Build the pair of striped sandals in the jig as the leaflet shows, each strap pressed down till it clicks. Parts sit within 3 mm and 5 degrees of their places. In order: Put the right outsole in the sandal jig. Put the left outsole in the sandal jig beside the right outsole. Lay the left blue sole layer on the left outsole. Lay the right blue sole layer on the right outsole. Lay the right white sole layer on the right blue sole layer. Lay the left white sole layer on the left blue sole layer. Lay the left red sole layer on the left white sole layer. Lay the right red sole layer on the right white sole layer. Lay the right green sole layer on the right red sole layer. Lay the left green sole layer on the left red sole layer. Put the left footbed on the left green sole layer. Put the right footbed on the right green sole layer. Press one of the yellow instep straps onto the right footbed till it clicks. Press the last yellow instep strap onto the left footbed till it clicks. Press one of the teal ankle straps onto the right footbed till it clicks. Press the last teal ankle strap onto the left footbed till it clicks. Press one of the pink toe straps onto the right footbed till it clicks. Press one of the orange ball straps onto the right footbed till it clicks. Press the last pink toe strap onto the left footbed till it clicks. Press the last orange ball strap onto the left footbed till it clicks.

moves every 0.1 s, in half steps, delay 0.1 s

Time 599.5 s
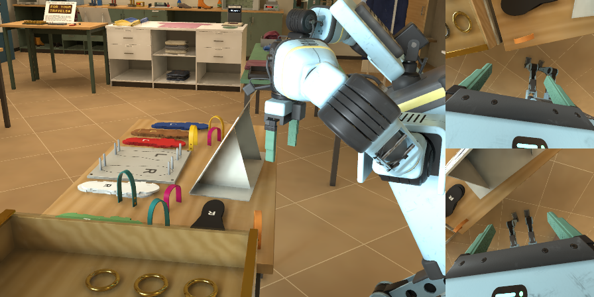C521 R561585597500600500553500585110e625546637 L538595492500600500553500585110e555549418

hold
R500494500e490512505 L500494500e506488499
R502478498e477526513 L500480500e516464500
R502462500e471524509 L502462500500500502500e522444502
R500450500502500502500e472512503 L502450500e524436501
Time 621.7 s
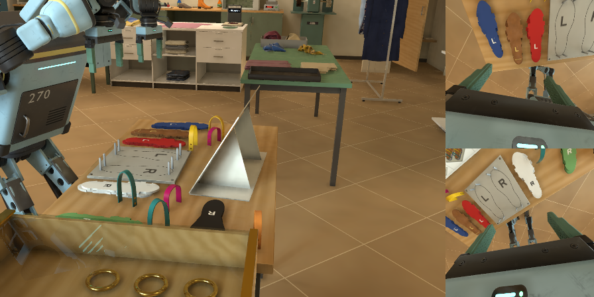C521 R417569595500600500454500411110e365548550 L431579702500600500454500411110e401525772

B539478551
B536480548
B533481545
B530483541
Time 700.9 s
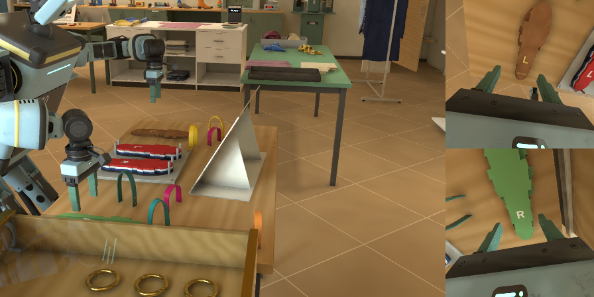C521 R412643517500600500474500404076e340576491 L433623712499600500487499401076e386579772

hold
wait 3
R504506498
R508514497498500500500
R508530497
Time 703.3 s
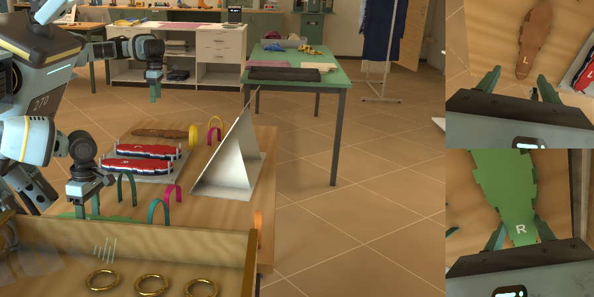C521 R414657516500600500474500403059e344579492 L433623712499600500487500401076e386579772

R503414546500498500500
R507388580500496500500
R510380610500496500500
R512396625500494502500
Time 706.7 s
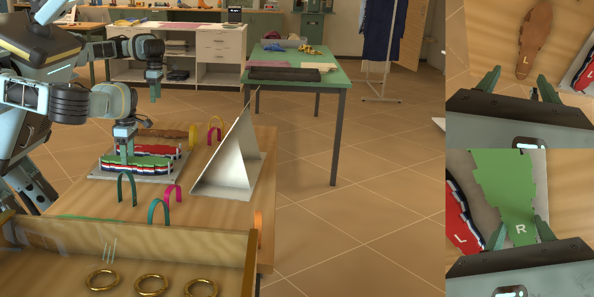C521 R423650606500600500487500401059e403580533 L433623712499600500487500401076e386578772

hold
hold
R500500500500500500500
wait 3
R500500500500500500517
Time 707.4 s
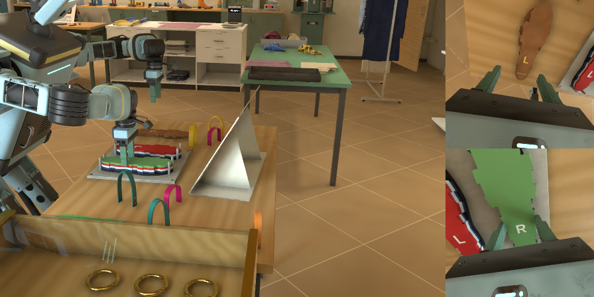C521 R423650606500600500487500401059e403580533 L433623712499600500487500401076e386578772

hold
hold
hold
R500496498
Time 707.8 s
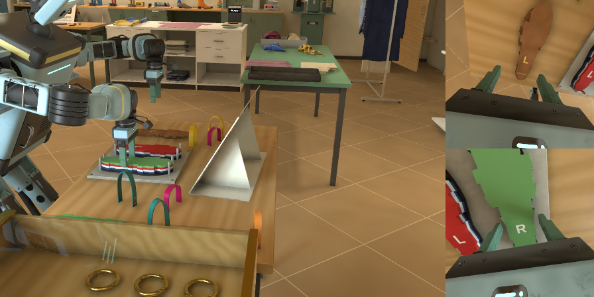C521 R423650606500600500487500401076e403580533 L433623712499600500487500401076e386578772

R498486496498500500500
R488476481
R468468449500502500500
R448468411
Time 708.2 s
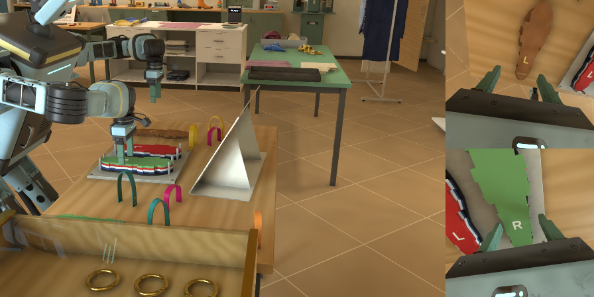C521 R421647603500600500487500401076e402578531 L433623712499600500487500401076e385578772

R429482381500504500500e407474389
R419496362500504500500e376478381
R421502364500504500500e355494387
R425502369500504502500e343504406
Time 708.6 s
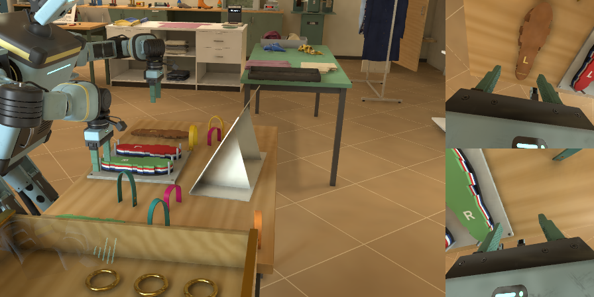C521 R406643576501600500484500401076e382574508 L433623712499600500487500401076e385578772

R434502372e335504427
R448502375500504500500
R463502377500506500500
R478502386
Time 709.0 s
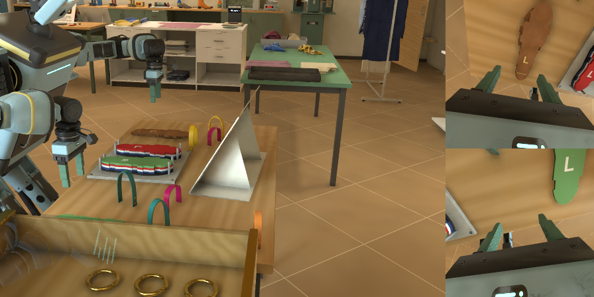C521 R393643549501600501481501402076e346575492 L433623712499600500487500401076e385578772

R495500398498504500500
R519498415498506500500
R539500431500506500500
R559500447500504500500
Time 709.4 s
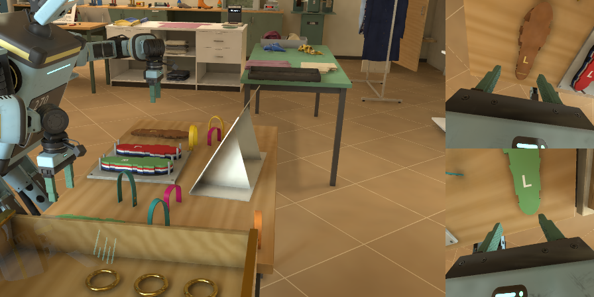C521 R394643528501600500477500403076e327576490 L433623712499600500487500401076e385578772

R566500459498504500500
R561500467498504500500
R548498475500504500500
R529498485
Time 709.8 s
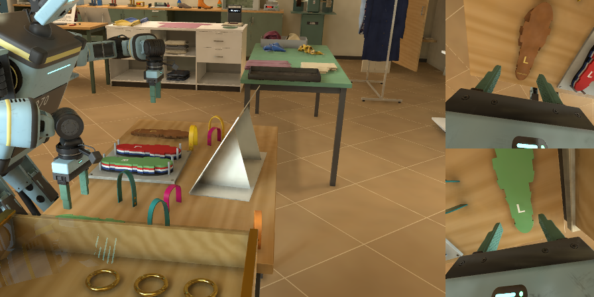C521 R407643519500600500475500403076e335576490 L433623712499600500487500401076e385578772

R513500493
hold
R502500500
hold
hold
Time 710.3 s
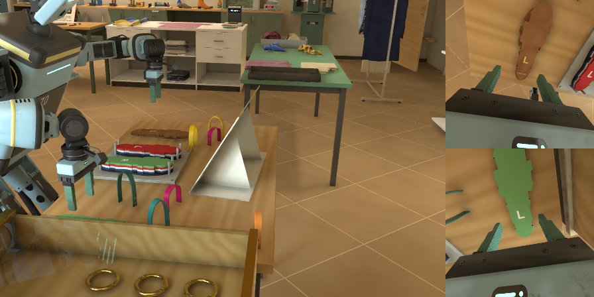C521 R409643517500600500474500403076e338575491 L433623712499600500487500401076e385578772

hold
R502506498
R504514498498502500500
R504534498
R504552500
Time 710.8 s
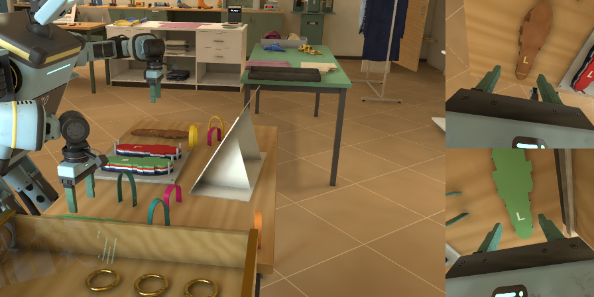C521 R410646517500600499473500404076e338576491 L433623712499600500487500401076e385578772

R502560498e514502500
R500558498
R502538500
R500522500
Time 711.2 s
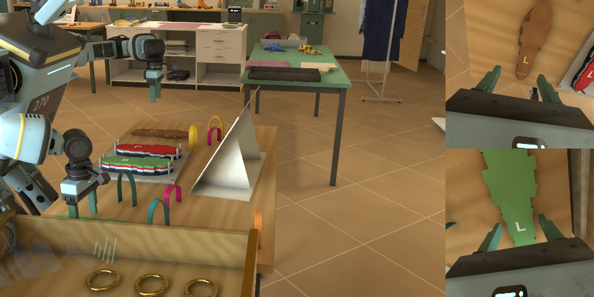C521 R410658517500600499473499404076e342577491 L433623712499600500487500401076e386578772

R500508500
hold
hold
R500500500500500500469
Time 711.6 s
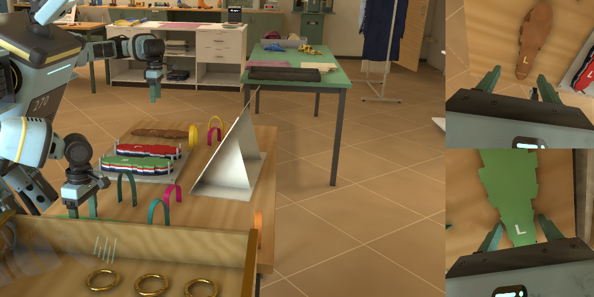C521 R410660517500600499473499404076e343577491 L433623712499600500487500401076e386578772

hold
hold
hold
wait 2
R500492500
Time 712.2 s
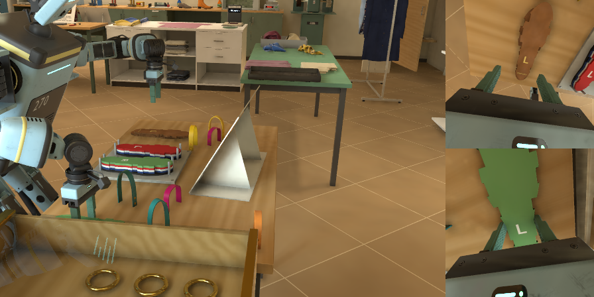C521 R410660517500600499473499404059e343577491 L433623712499600500487500401076e386578772

R500480504
R502452518
R504422538
R508394570500498500500
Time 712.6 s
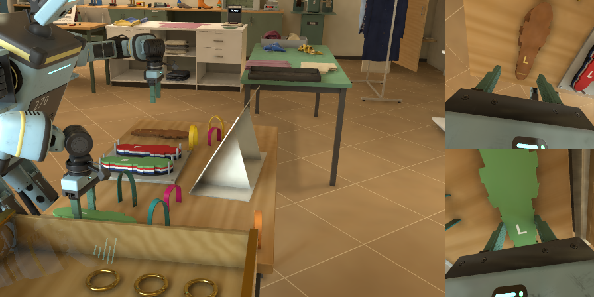C521 R411652520500600499473499404059e342577491 L433623712499600500487500401076e386578772

R511382597500496500500
R513386615500496502500e566462513
R514400625500496502500e587454525
R516430629500494502500e598458534
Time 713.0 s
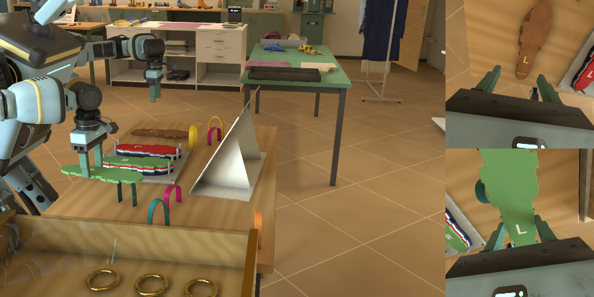C521 R413628541501600499475500403059e350571493 L433622712499600500487500401076e386578772

R516462629e603468545
R516484627500496502500e607474557
R518494627500496500500e604478567
R518500627502496500500e599482576
